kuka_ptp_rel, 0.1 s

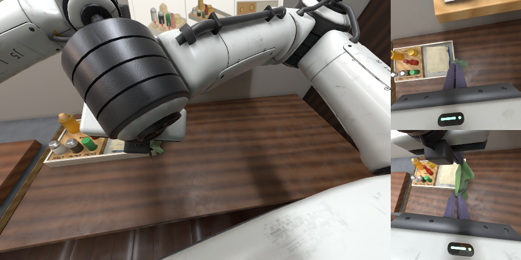R joints 102 13 -81 126 71 -97 126, 389 26 1041, 57 15 -81, -17 -94 -30, 7. L joints 94 16 -74 96 -108 97 67, 521 7 1042, 41 -7 -91, -17 -98 0, 2. Torso joints 339. Base. Head -19 49. Camera 144 -25 1305, 63 -21 -75, -32 -95 0

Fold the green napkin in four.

R: PTP_REL {A1 -1.04, A2 1.58, A3 -1.00, A4 1.71, A5 -0.94, A6 0.57, A7 0.22}
R: GRIP(4.7)
L: PTP_REL {A1 -0.92, A2 -0.88, A3 -0.65, A4 -0.11, A5 -0.90, A6 -0.88, A7 0.99}
L: GRIP(1.9)
SET_torso({t1 1.0})
